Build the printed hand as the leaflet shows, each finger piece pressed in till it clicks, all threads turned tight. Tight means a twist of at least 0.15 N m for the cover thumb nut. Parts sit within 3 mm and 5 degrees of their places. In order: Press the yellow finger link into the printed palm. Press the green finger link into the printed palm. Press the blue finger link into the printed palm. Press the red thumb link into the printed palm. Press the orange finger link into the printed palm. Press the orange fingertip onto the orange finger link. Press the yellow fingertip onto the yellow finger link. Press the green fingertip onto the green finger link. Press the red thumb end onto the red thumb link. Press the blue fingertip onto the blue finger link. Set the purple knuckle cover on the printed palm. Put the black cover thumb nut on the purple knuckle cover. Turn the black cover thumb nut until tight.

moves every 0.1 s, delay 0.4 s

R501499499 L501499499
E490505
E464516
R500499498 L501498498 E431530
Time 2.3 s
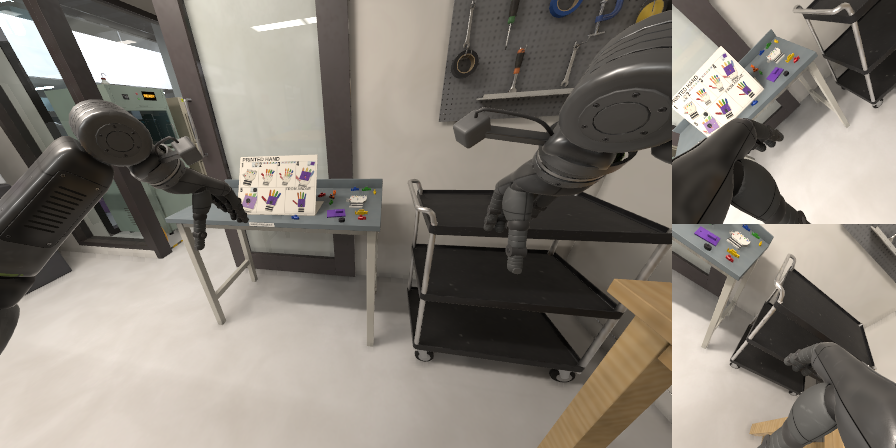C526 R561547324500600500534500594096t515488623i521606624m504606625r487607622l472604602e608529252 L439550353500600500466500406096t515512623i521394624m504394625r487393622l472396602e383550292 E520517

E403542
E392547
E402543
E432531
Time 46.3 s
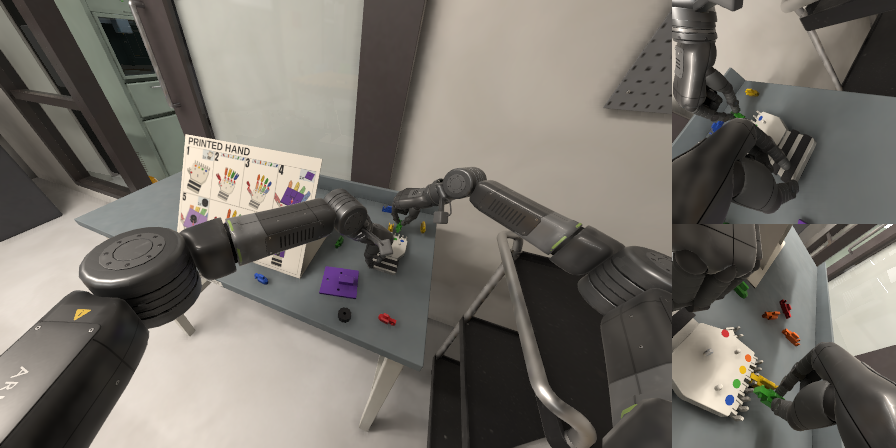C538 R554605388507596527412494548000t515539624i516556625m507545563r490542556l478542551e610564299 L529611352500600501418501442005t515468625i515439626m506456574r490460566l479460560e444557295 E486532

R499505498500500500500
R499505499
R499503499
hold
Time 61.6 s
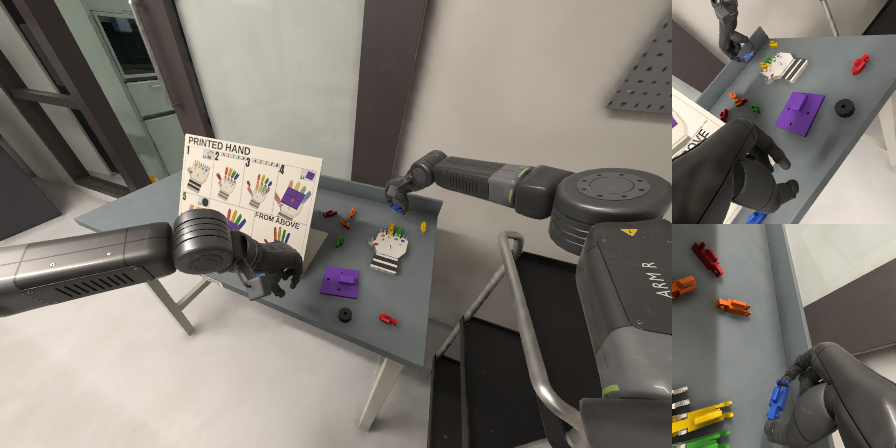C538 R555604407521597513455498589029t513515624i515573625m506544563r490541557l478541552e591541311 L477603324500600500431500428005t515468625i515439626m506456574r490460566l479460560e389550271 E486532

R505499492500525513500
R507499493501525513500
R506499497502526513500
R505498502504526513500
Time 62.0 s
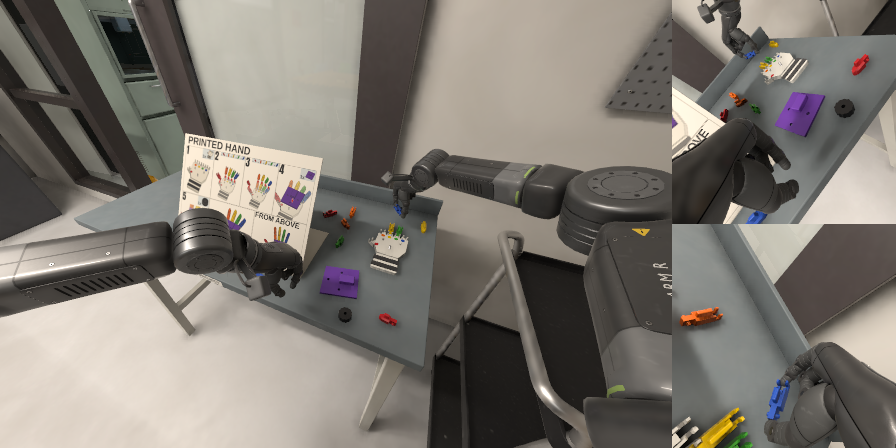C538 R556604404505600503491498600029t513515624i515573625m506545563r490542556l478542551e592540310 L477602324500600500431500428005t515468625i515439626m506456574r490460566l479460560e389550271 E486532

R502499504505525512500
R501499505506525512500
R500499505507525511500e494501504
R500500506508526511500e492502505
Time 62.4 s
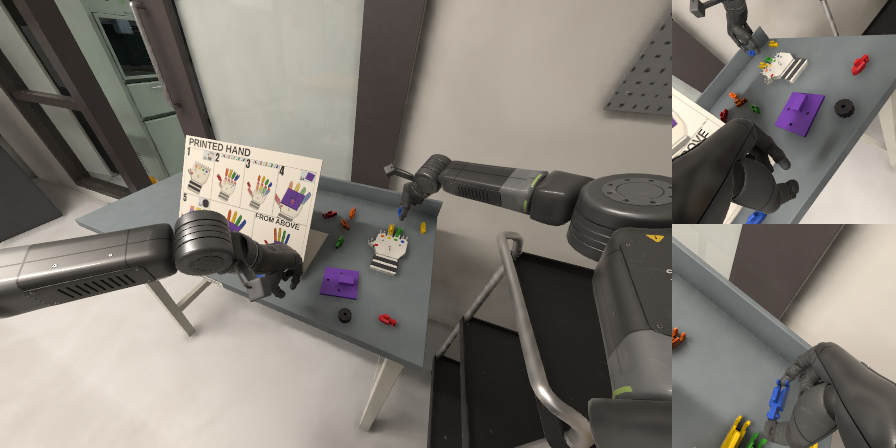C538 R558605403487599506529498596029t513515624i515573625m506545563r490542556l478542551e596541308 L477603324500600500431500428005t515468625i515439626m506456574r490460566l479460560e389551272 E486532

R499501506509526510500e490503506
R499502506510526509500e488505507
R499504505511525508500e485506509
R499507505511524507500
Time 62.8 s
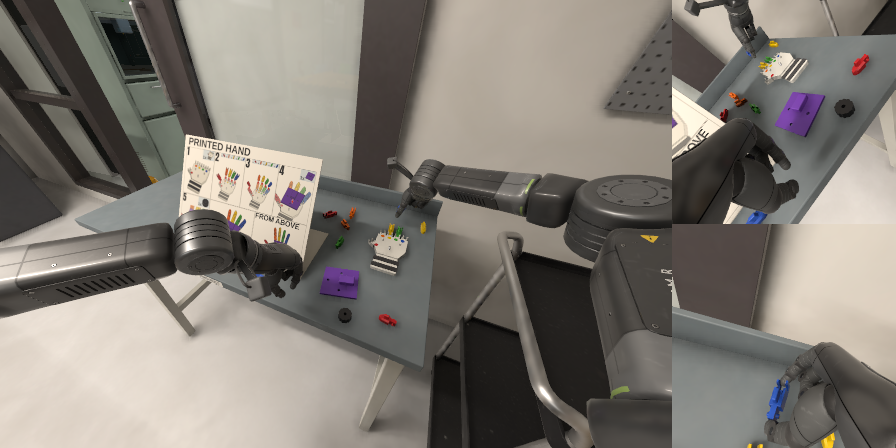C538 R559605406476594522562497579029t513515624i515573625m506545563r490542556l478542551e595542309 L477603324500600500431500428005t515468625i515439626m506456574r490460566l479460560e389550272 E486532

R498512503508518504500
R499515500505510502500
R500513499502504501500
R500510499
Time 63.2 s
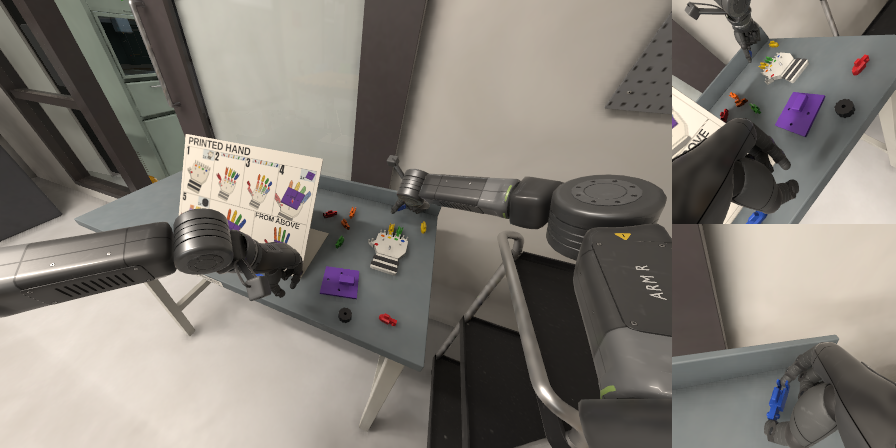C538 R559606410477586545586497550029t513515624i515573625m506545563r490542556l478542551e591543311 L477603324500600500431500428005t515468625i515439626m506456574r490460566l479460560e389550271 E486532

R499506499
R499503499
hold
R499502499500500500500
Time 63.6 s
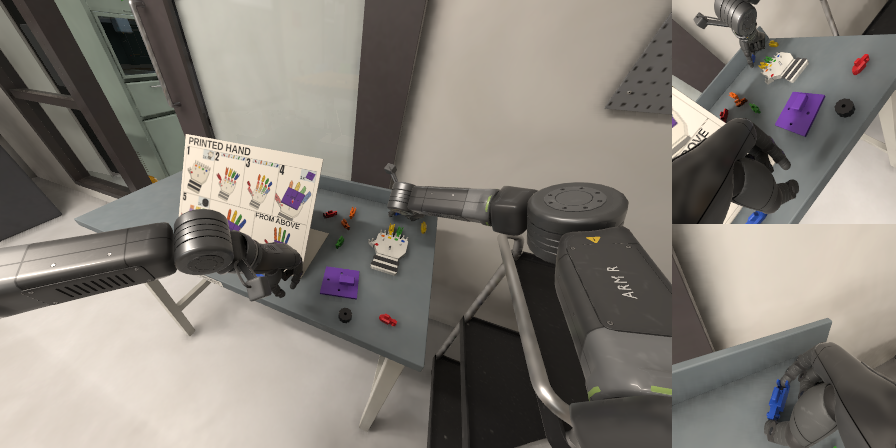C538 R559612411481583553593497538029t513515624i515573625m506545563r490542556l478542551e587548314 L477603324500600500431500428005t515468625i515439626m506456574r490460566l479460560e389550271 E486532

hold
hold
Rt500509499i501491498r500501500
Rt500503500i500497500
